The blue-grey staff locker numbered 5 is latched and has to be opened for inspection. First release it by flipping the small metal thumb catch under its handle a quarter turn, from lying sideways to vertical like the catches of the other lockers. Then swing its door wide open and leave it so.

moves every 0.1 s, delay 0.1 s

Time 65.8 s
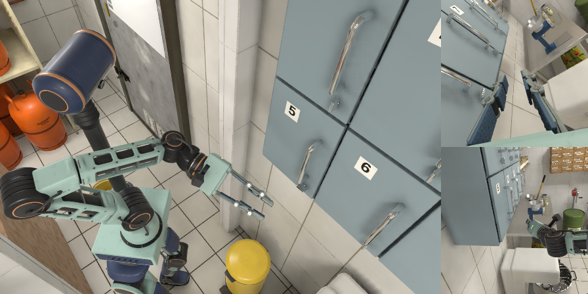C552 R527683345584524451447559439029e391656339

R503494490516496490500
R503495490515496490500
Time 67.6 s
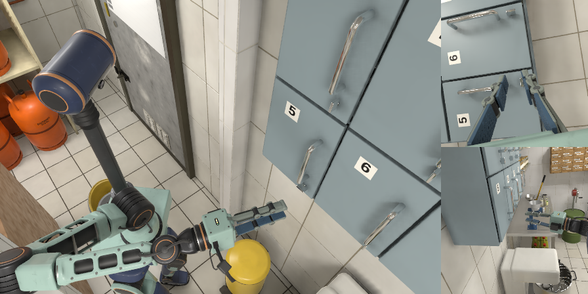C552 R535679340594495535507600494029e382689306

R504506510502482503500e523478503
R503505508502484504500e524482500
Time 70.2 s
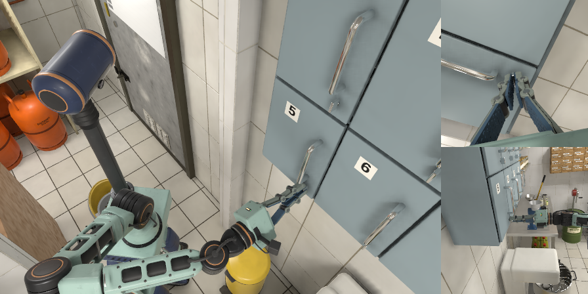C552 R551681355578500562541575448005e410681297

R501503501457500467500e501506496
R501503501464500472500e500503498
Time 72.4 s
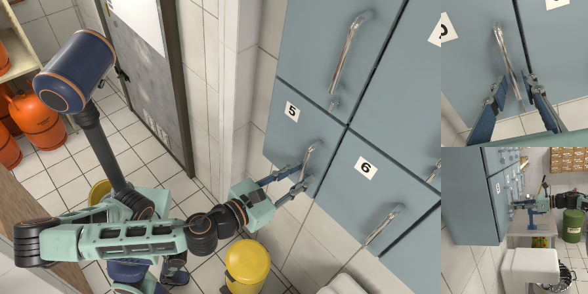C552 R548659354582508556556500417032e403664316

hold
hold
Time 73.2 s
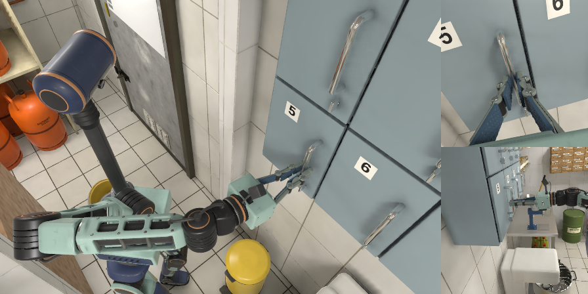C552 R548656355583508555555500417010e402663318

R476499490500508500500
R469499490500510500500
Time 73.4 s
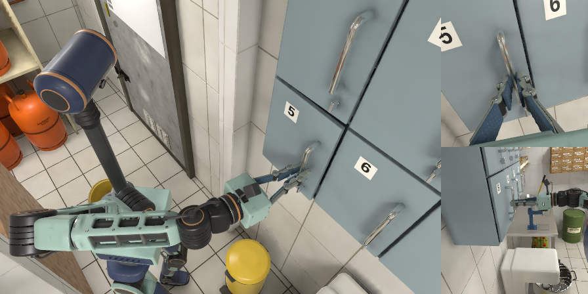C552 R546656354586508551551500414010e398663320

R467499492500510500500
R465498495500510499500
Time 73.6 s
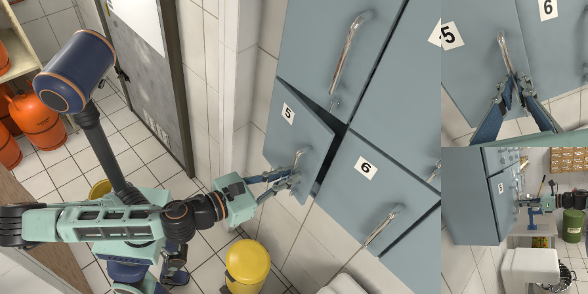C552 R540656352589509544544500410010e390664326

R464498498500509499500e460513532
R464498501500508500500e463514536
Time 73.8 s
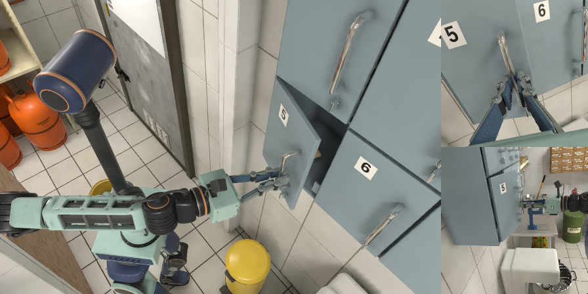C552 R533657351593508536536500407011e380665333

R464498504500507500500e466515539
R464498508500506499500
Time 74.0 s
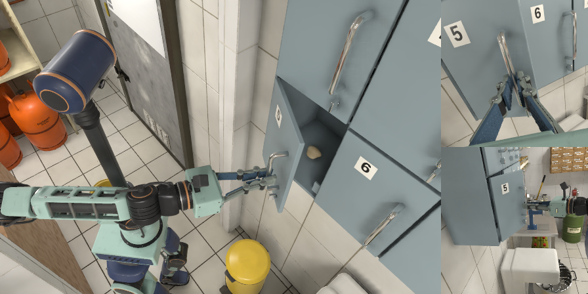C552 R525657351595508529529500404011e372668342

R465498511500505499500
R467498514500504500500
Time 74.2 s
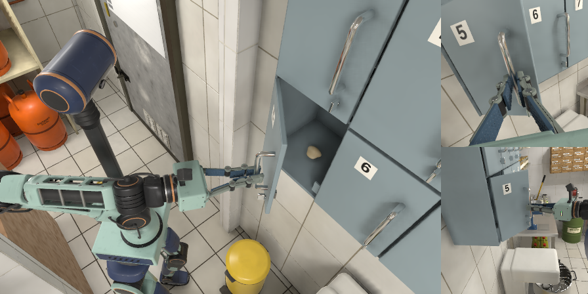C552 R518657353597508523523500403011e365672351

R469498516500503500500
R471497520499502500500
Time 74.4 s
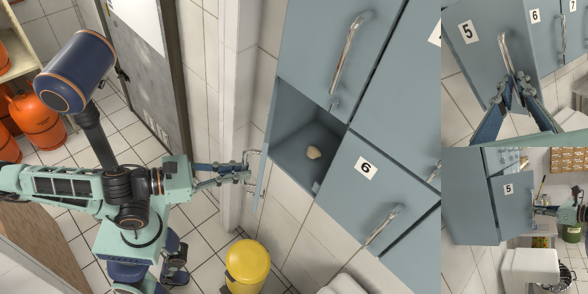C552 R511657355598508518518500402011e360676362

R473497522499502499500
R476497523
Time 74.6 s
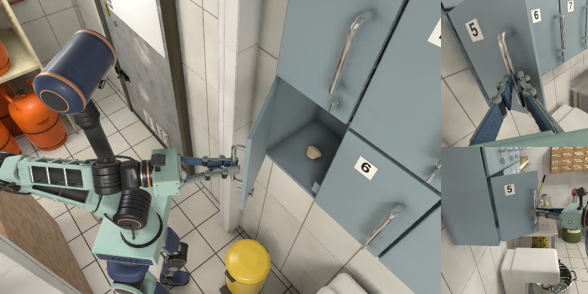C552 R505657359598509515515501401011e356680371

R480497522500499499500e490520517
R485497519500499500500e493515512
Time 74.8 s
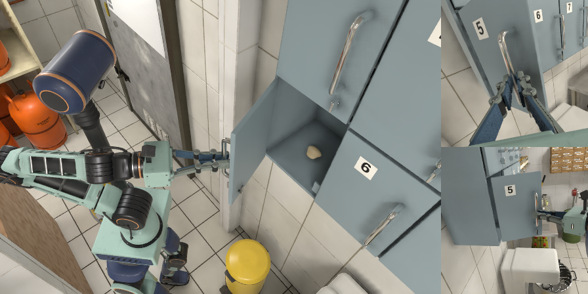C552 R500657364599508513513500401011e353686379

R489497516
R492497513
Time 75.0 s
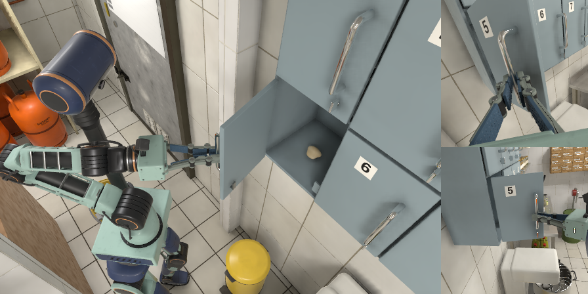C552 R496657369599509512512501401011e351691385

R495497509499499499514
R497497505500499499512
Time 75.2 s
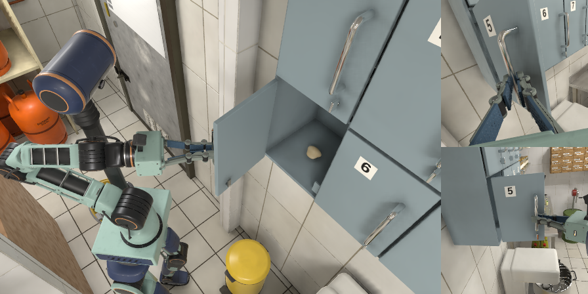C552 R495657371599509512512500401011e351692386

R499502503
hold
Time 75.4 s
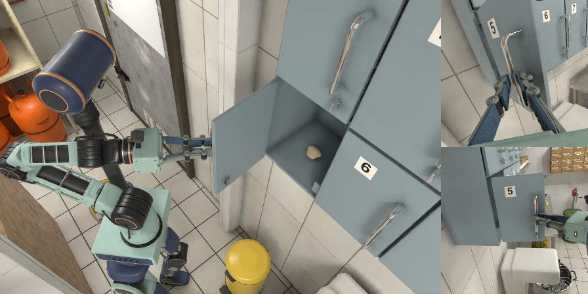C552 R494656372599508512512500401023e351693386

hold
hold
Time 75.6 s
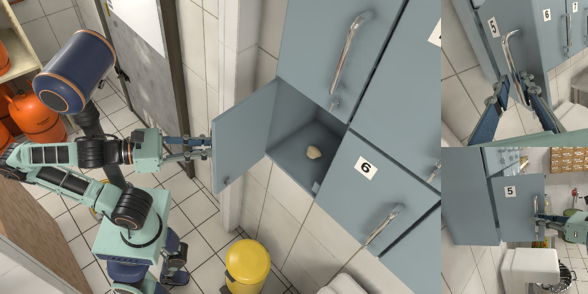C552 R494656372599508513513500401023e350693386

hold
hold
R494500499
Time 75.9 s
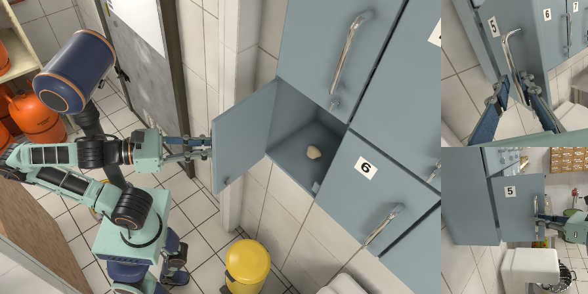C552 R494656372599508513513500401023e350693385

R487499498
R478497496e498514517
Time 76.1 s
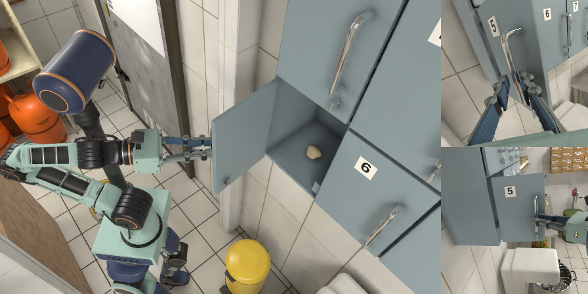C552 R492656372599508513513500401023e350695387

R473495495500500500537e499516524
R471492492e503511526
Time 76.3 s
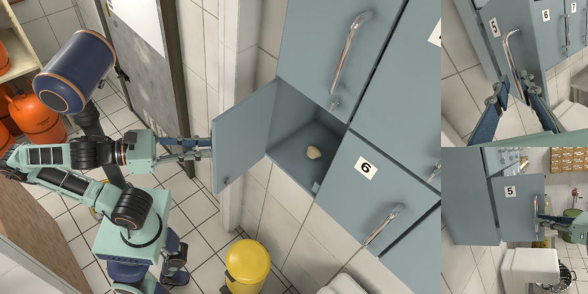C552 R489656371599508513513500401023e349697389

R471489487e507504526
R474487485e510497521
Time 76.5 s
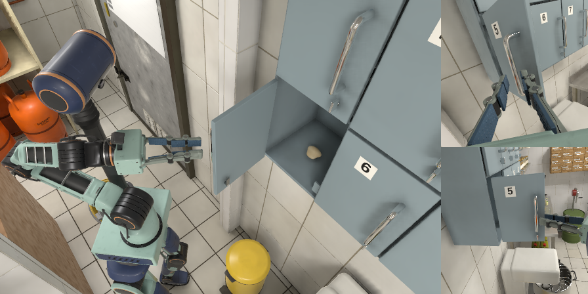C552 R481653369599508513513500401036e350700397

R479486485e510492515
R486488487e510489512
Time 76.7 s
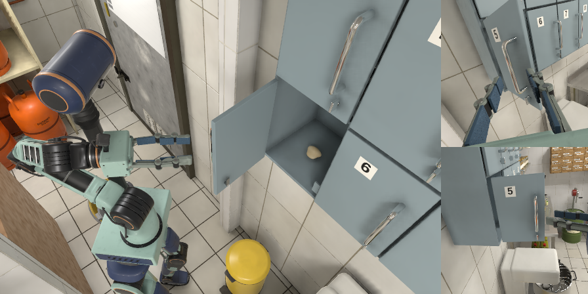C552 R475651366599508513513500401060e352699401

R491491490e507491506
R495496495e503496501
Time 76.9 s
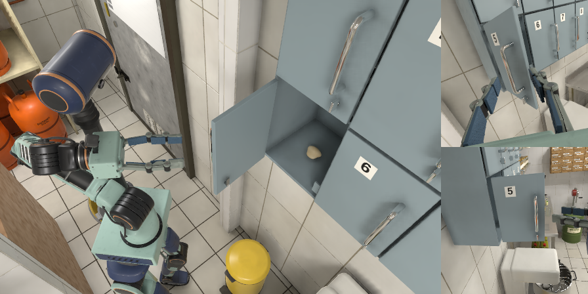C552 R473648363599508513513500401060e354697402

R498499499
hold
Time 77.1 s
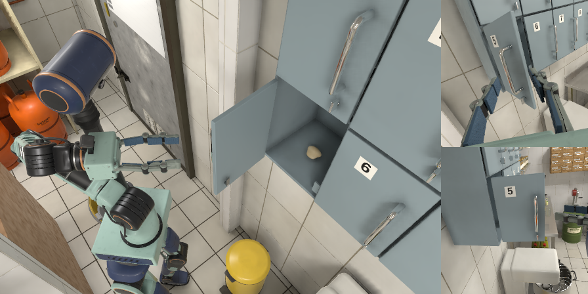C552 R472647362599508513513500401060e354697403

hold
hold
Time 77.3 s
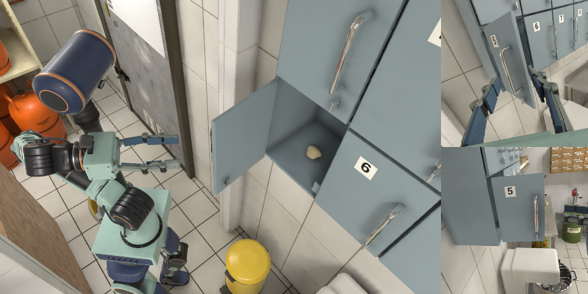C552 R472647362599508513513500401060e354697403

hold
hold
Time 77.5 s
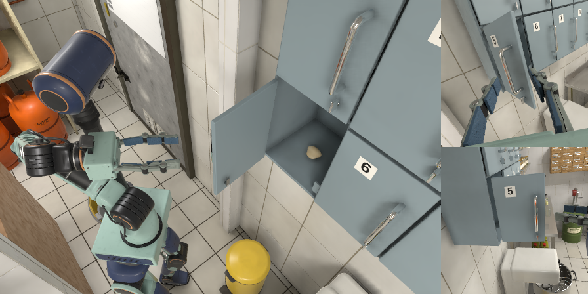C552 R472647362599508513513500401060e354697403

hold
hold
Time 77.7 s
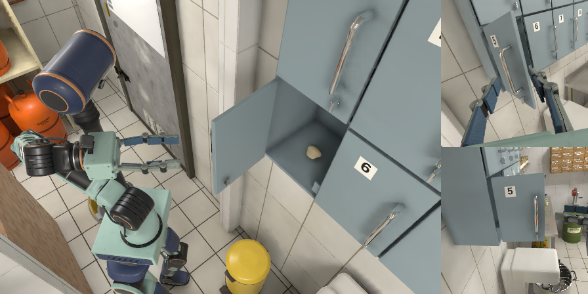C552 R472647362599508513513500401060e354697403

hold
hold
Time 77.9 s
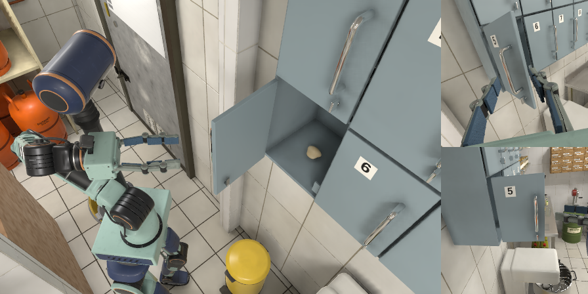C552 R472647362599508513513500401060e354697403

hold
hold
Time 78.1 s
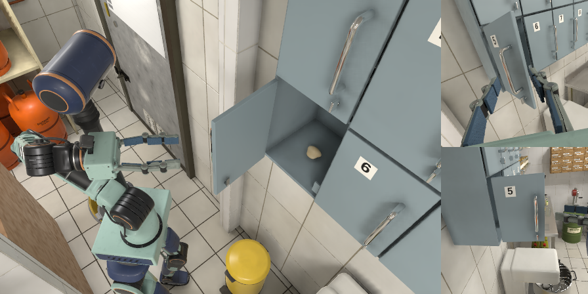C552 R472647362599508513513500401060e354697403

done
